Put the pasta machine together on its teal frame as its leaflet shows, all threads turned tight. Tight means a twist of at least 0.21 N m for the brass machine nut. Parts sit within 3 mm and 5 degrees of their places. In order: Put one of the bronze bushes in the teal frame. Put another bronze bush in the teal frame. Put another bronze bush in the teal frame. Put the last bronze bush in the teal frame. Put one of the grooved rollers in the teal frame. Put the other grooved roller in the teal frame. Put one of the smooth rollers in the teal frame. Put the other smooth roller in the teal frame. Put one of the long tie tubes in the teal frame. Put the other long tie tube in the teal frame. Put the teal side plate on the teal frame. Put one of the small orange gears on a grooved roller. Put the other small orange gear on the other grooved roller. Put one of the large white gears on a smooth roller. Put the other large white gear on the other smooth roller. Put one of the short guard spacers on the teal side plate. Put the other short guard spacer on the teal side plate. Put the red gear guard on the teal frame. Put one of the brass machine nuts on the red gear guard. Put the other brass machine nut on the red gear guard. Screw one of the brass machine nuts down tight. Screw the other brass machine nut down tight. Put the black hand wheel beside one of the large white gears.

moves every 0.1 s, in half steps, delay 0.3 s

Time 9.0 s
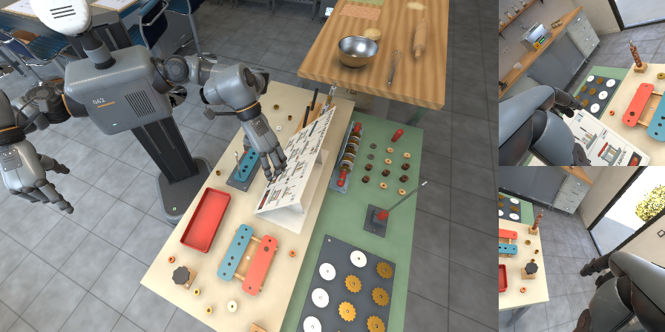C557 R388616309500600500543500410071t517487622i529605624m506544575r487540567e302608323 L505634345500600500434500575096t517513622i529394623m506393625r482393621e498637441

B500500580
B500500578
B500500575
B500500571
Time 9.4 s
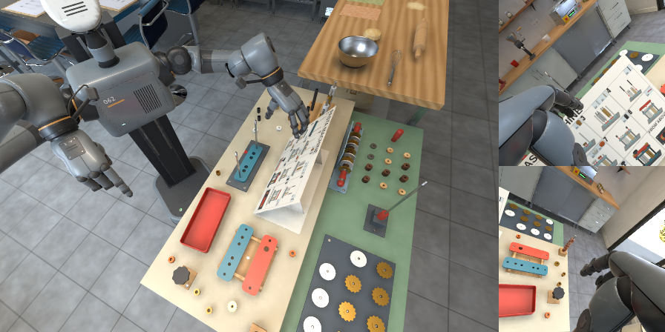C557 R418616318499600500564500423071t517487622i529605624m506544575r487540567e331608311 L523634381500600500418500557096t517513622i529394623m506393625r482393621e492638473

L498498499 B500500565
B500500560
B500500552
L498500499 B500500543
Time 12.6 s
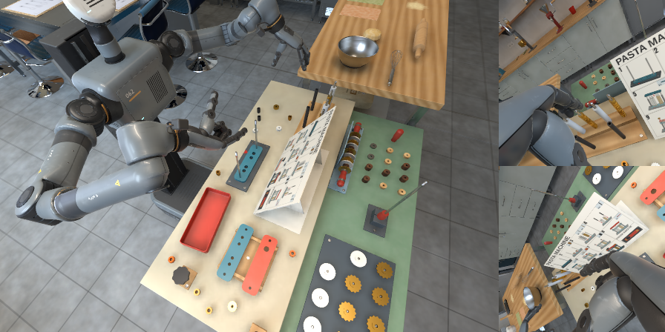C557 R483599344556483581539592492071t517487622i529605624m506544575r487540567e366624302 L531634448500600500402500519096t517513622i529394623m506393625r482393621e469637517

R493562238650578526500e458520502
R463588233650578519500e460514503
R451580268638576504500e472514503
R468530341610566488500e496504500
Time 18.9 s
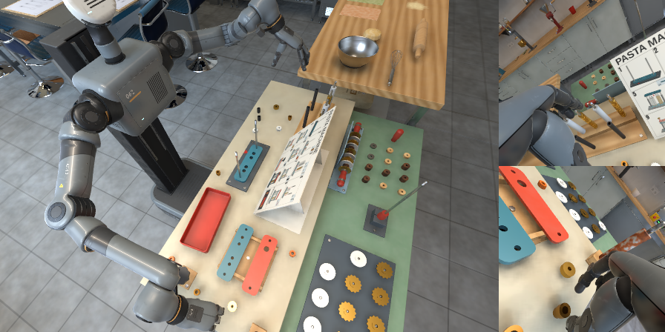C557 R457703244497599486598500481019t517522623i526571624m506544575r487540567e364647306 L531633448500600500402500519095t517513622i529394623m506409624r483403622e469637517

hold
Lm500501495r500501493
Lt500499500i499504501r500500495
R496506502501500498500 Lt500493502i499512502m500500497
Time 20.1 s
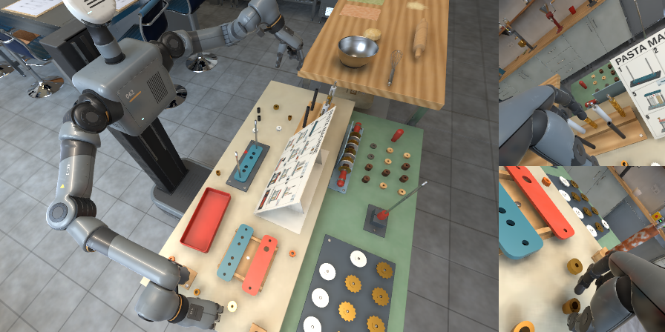C557 R456708245497599488598500481012t517527623i525568624m506544575r487540567e364649306 L531633448500600500402500519042t517496625i527420625m506456575r487460567e469637517

Ri500497500 Lt500488500
Rt500504500i500496500 Lt500489500
Rt500502500i500499500 Lt500499500i500503500
Rt501505498i500495498m500500498r500500498 Lt500501500i500500501
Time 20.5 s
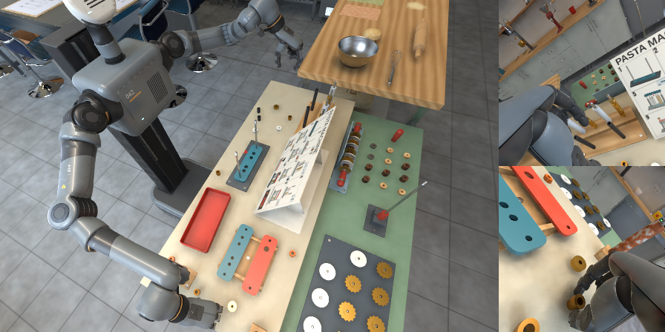C557 R456710245497599487598500481007t517531624i525565625m506544575r487540567e364650307 L531633448500600500402500519029t517487623i526428625m506456575r487460567e469637517

Rt501507498i500494498m500500497r500500497 Lt500497500i500499500
Rt501508498i499492498m500500497r500500497 Li500502499r500500499
Rm500500497r500500497 Lt500499500i500499500
Rm500500497r500500497 Lt500499500i500501500
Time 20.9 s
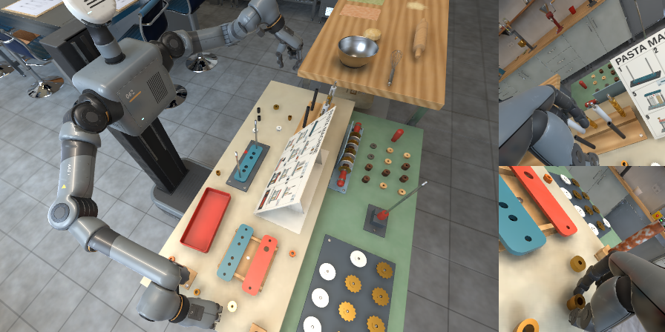C557 R456710245497599487598500481005t517532623i525563624m506544574r487540566e364650307 L531633448500600500402500519024t517483623i526430625m506456575r487460567e469637517

Rm500500497r500500497 Lt500499500i500498500
Rt502506498i500494498m500500497r500500497 Lr500500501
Rt502504499i500497499m500500497r500500497 Li500499500
Rt502503499r500501499
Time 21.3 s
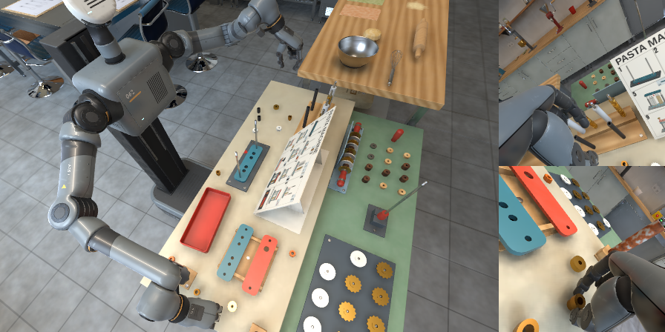C557 R456710245497599487598500481004t516532623i525563625m506544570r487540562e364650307 L531633448500600500402500519020t517480623i526430625m506456575r487460566e469637517

hold
Rm500500501r500501501
hold
hold
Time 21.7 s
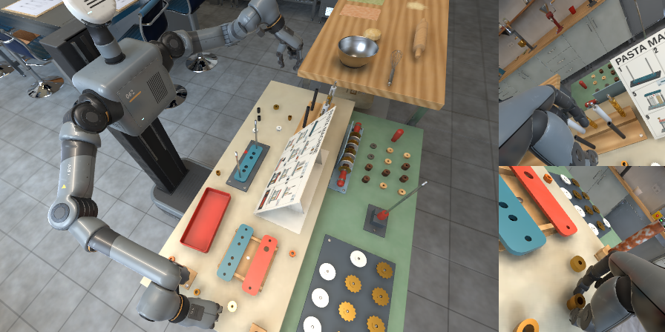C557 R456710245497599487598500481005t517532623i525564625m506544567r487541559e364650307 L531633448500600500402500519020t517479623i526429625m506456575r487460567e469637517

R500490500
R502482501
R503474509
R505472518
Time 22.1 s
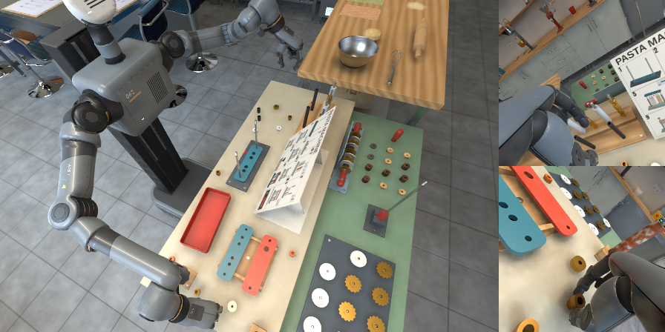C557 R456709245497599488598500481005t517532623i525564625m506544568r487542560e364649306 L531633448500600500402500519020t517479623i526429625m506456575r487460567e469637517

R512474536
R521476556t500504499m500500501r500500501
R526476574
R530476589502502501500
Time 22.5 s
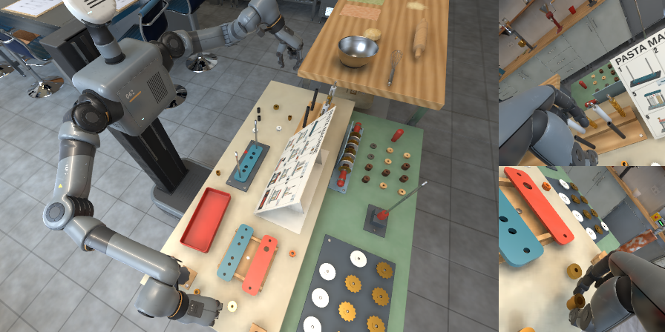C557 R458704249498599487598500481005t517532623i525564625m506544568r487542560e361648306 L531633448500600500402500519020t517479623i526429625m506456575r487460567e469637517

R533478593t501505499i499495499m500500499
R533480596500502500500t502506499i500494498r500500499e498498499
R535482597t502507499i500493498m500500498r500500498
R535482597m500500497r500501497
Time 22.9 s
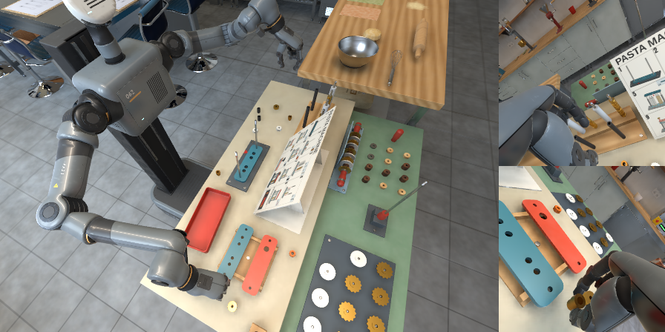C557 R465698268497599488598500481005t516532623i525563625m506544568r487542561e358647306 L531633448500600500402500519020t517479623i526429625m506456575r487460567e469637517

R535484597
R535484597502502501500i499493498m500501498r500501498
R535484597m500501498
R535484597
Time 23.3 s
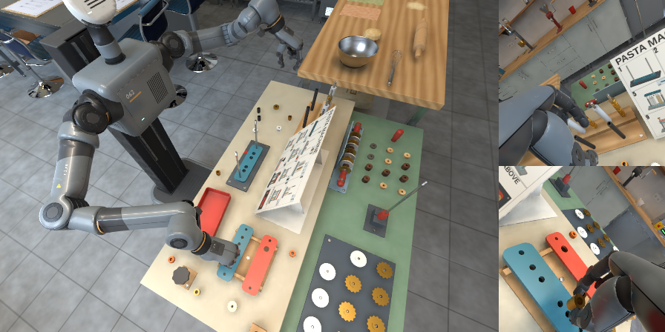C557 R472695289497599488598500480005t517532624i525563624m506544565r487542558e361649306 L531633448500600500402500519020t517479623i526429625m506456575r487460567e469638517

R534486598500500500500
R534486598500502500500
R534488598
R534488598500502500500
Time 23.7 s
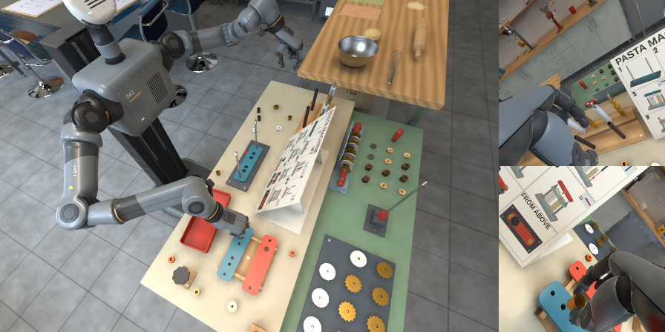C557 R480691310497599488598501479005t517532624i525563624m506545563r486543557e369654308 L531633448500600500402500519020t517479623i526429625m506456575r487460567e469638517

R534488598e560512522
R531488599500502500500e562508526
R529488598
R528490600500502500500
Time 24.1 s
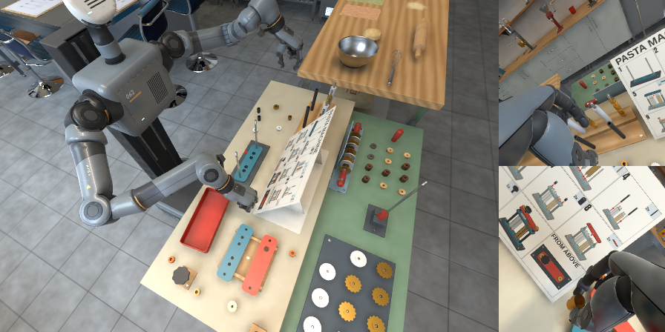C557 R487689332496599488597501477005t517532624i525563624m506545563r486543557e382658313 L531633448500600500402500519020t517479623i526429625m506456575r487460567e469638517

R527494601500504500500
R523496601500504500500
R518498593500504500500
R512504581500506500500
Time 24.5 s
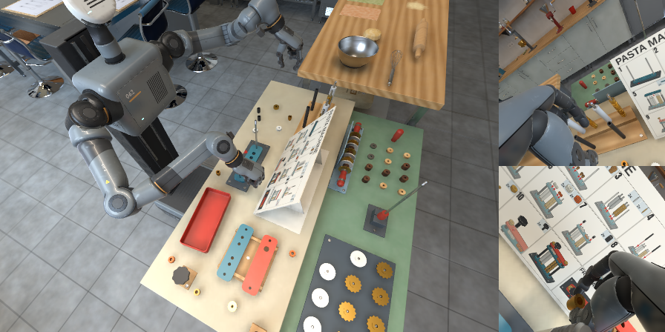C557 R494687354496599489597501474005t517532624i525563624m506545563r486543557e396660321 L531633448500600500402500519020t517479623i526429625m506456575r487460567e469637517

R503510573500508500500e534506536
R491518561499508497500e522508529
R474530540499510497500
R458542518500512500500i500494498
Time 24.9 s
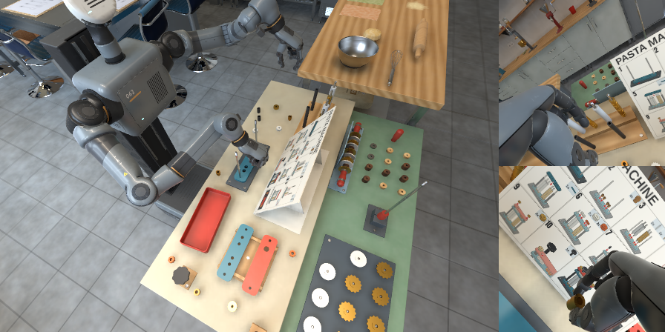C557 R497688372495599489595501470005t517532624i525563624m506545563r486543557e407662331 L531633448500600500402500519020t517479623i526429625m506456575r487460567e469637517

R452544504502512501500t502506499i500495499m500500501
R452546500502512501500t502503499i500497499m500500502r500499501
R467540500500510500500m500499503r500499502
R481534500t501503499m500499503r500499503
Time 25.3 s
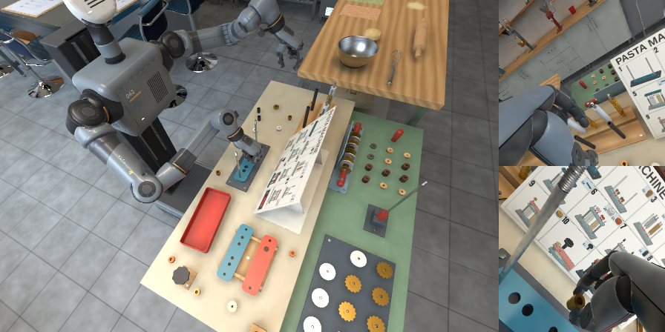C557 R489696378495599489592501462005t517532624i525563625m506545564r486543557e403667333 L531633448500600500402500519020t517479623i526429625m506456575r487460567e469637517

R490520501499502502500m500499503
hold
hold
hold
